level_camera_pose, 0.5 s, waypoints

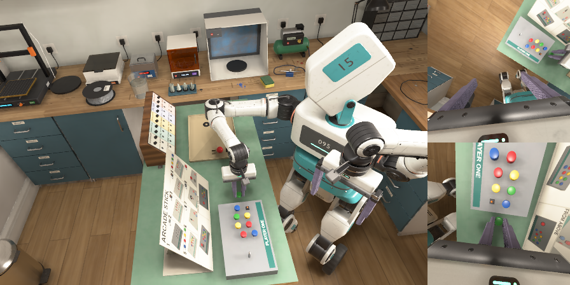R 34 1042 704, 0 100 1, -100 0 -9, 22. L 295 727 443, 0 100 0, -70 0 72, 128. Base. Camera 1951, -5 72 70, 100 7 0
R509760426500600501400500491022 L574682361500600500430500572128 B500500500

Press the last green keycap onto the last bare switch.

R517762414500600500400500491000
